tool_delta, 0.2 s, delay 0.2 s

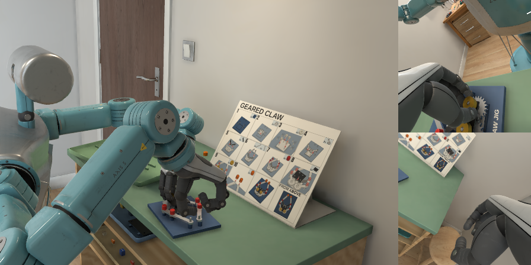R 22 367 654, 0 100 0, 90 0 44, 8, tips 18 30 107, 18 63 108, 6 43 74. L -60 519 1045, 0 100 -1, 32 1 95, 16, tips 15 -32 124, 23 -63 125, 6 -61 125. Base. Camera 574, 1 30 95, 100 -5 0

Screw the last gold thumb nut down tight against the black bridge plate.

R500499499500500500500t500499500i500500500m500500500 L501499500500501535486t502481493i499510497m500508497 B500500500
